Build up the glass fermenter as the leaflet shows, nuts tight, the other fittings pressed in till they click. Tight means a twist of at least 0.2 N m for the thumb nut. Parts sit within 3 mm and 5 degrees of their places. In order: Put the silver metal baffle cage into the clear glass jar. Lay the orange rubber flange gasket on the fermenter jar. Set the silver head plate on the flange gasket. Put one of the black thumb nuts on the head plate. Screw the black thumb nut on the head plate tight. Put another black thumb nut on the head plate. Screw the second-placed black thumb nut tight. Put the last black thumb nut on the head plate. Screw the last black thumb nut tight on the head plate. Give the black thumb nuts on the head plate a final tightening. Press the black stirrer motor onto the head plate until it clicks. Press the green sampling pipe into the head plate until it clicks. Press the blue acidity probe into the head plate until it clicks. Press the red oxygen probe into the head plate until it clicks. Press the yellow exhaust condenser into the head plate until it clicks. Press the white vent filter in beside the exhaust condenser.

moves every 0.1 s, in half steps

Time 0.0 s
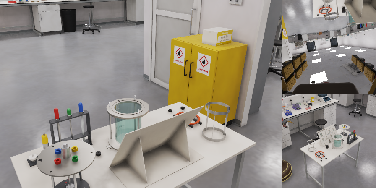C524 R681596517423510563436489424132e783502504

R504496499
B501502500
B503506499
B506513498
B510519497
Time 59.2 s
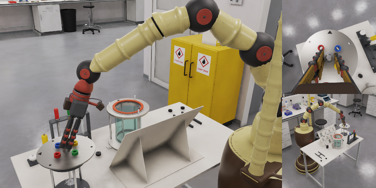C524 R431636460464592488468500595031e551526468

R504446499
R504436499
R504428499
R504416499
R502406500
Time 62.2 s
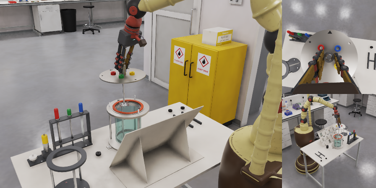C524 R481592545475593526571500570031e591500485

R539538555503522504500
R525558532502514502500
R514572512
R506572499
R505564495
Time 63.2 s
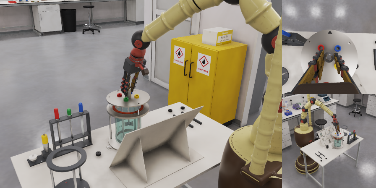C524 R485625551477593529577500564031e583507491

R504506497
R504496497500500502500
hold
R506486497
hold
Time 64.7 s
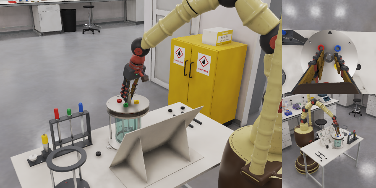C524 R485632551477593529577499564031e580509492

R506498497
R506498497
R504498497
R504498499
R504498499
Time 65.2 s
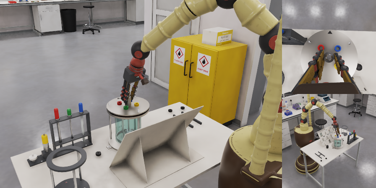C524 R485635551477593529577499564031e579511493

R506496497
R506498497
hold
R504488497
hold
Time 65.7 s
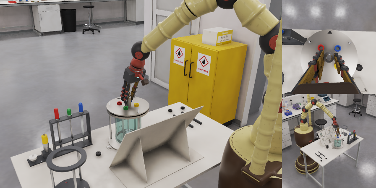C524 R485636551477593529577499564031e578511493

hold
hold
hold
hold
R504486497
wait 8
R504496499500500500513
hold
hold
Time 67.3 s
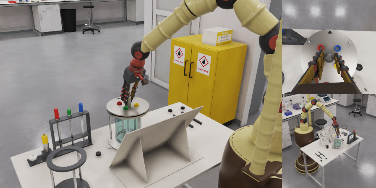C524 R485636551477593529577499564031e578511493

hold
hold
hold
hold
hold
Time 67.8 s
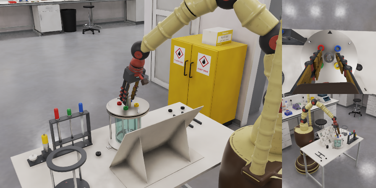C524 R485635551477593529577499563044e578511493

hold
hold
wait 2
R504462499
R504426501
R507398507500496500500
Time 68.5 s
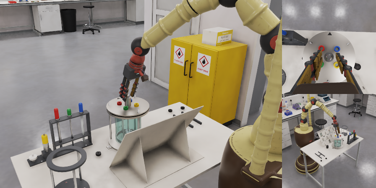C524 R485629551477593529577499563044e581509492

R517400516500492498500
R537426541499480496500
R557462564501470496500
R569500576504464497500
R569522578508464499500
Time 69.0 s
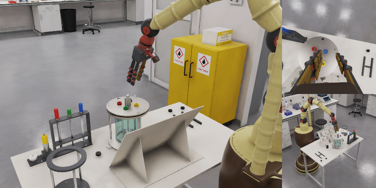C524 R495614563474593526563496578044e592503493

R568540574514464498500
R566544571518466497500
R567550568519468493500
R568550570519468489500
R568552572516468485500
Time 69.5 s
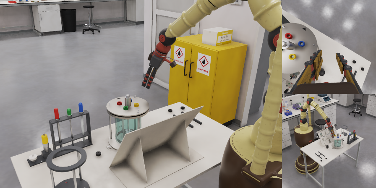C524 R511626580470591529538484591044e595506502

R566550573516470485500
R566550571516470483500
R565550569516468483500
R566550571516468483500
R568552570516470483500
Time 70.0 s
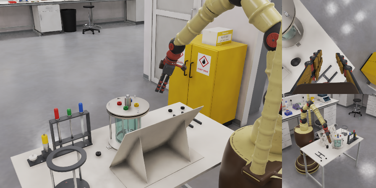C524 R529641602474591533504467594044e596512514

R566550571515470481500
R566550571513470482500
R566552571509468480500
R566550571505468479500
R565550569492468477500
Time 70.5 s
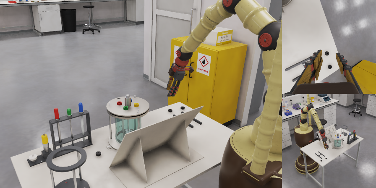C524 R545654619480591535475460588044e597521529

R563550567481468473500
R561548563474470474500
R558546560470470476500
R556550558471470480500
R553554554475470484500
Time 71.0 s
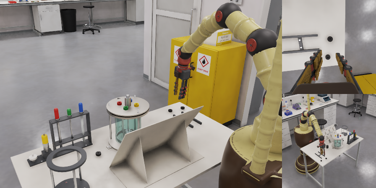C524 R562669638495600508441491580044e597540552

R543558540484478488500
R526552524493486495500
R511530508
R502506502
hold
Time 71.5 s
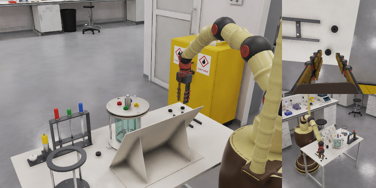C524 R569680644500600499432500573044e598554561

R499496496502500500500
R500502498
R503528495502498500500
R507556495
R507562493
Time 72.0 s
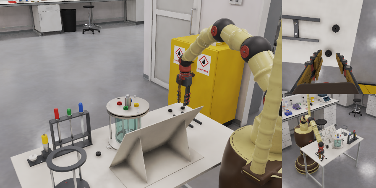C524 R570686644500600500431500573044e597557562

R503548495
R499522496
hold
R500494498
hold
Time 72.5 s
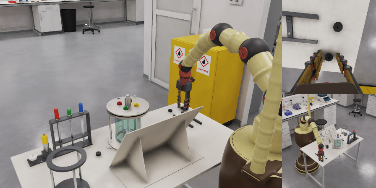C524 R570693644500600500431500573044e597561564

hold
hold
R498496498
R497496496
hold
hold
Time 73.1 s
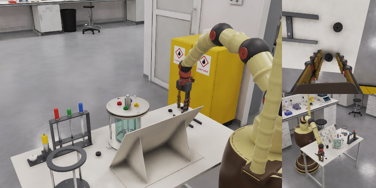C524 R570693644500600500431500573044e597561564

hold
R500496498500500500460
R500496498500500500460
R500496498500500500460
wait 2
R500496498500500500460
R500496498500500500463
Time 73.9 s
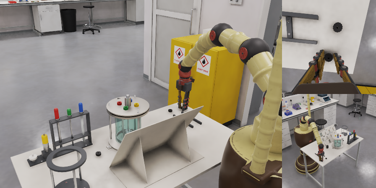C524 R569693644500600500431500573026e597562564

hold
hold
hold
hold
hold
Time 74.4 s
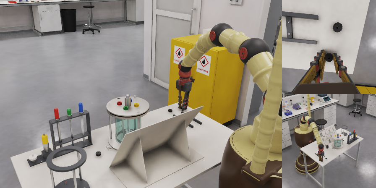C524 R569694644500600500431500573025e597562564

R494460491502496500500
R485424484504492501500
R469404470515484504500
R454412453526474508500
R443424446534470511500
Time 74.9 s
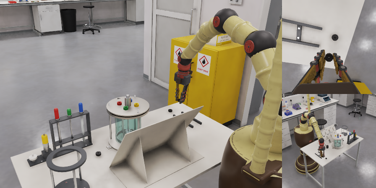C524 R562675637495599514422487561025e596544553

R439434445536468512500
R436442441536466512500
R434442440534464509500
R431442434523464504500
R429442432512462498500
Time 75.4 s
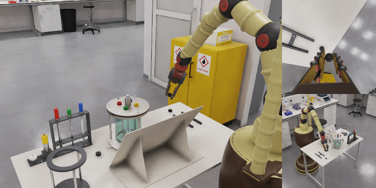C524 R546662623481591537410468531025e595525532

R427442433505462493500
R427442433503462491500
R428442430503462493500
R430440430503462493500
R430440430500462490500
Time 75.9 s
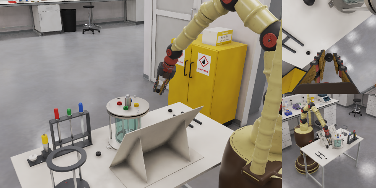C524 R524646603474590534403475493025e592516518

R429442432494462485500
R431444434484464478500
R435446437476464473500
R438448439471464470500
R440450439471466468500
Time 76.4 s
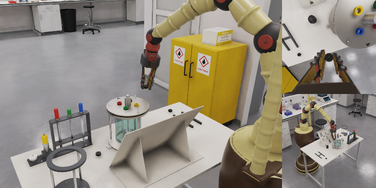C524 R506632586488599512407493464024e583515513

R437450437477464471500
R439456435482464478500
R451480447488472488500
R468506465493480497500
R487510484
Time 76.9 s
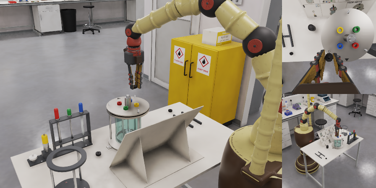C524 R492628573501600500418501442024e571521513

R499502494
hold
R504496497500500500500
R502498500
R502502500
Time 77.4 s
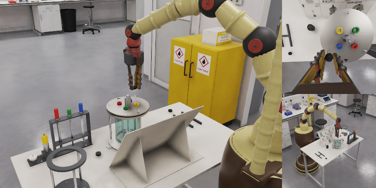C524 R492628573500600500419500442025e570521513

R504506501
R504508501
R504508501
R504508499
R504506499
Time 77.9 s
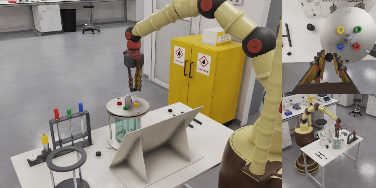C524 R492631573500600500418500442025e570522514

R504506499
R504508501
R504510501
R504508501
R504508499
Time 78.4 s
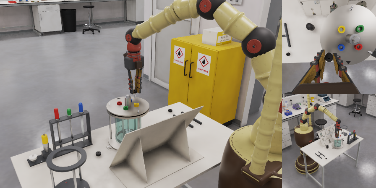C524 R492634574500600500418500442025e569523514

R504508499
R504508499
R504508499
R504508499
R502508500
